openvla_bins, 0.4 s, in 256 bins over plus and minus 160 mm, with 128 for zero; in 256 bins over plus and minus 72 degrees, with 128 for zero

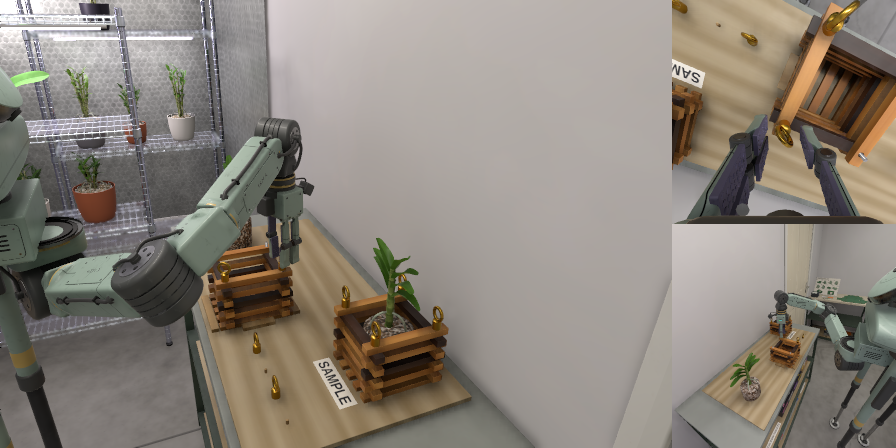R -113 60 1002, -2 91 41, -72 -30 62, 36. Base. Camera 1454, 2 -91 -41

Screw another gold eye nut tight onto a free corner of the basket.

128 128 128 128 125 127 76 128 128 128
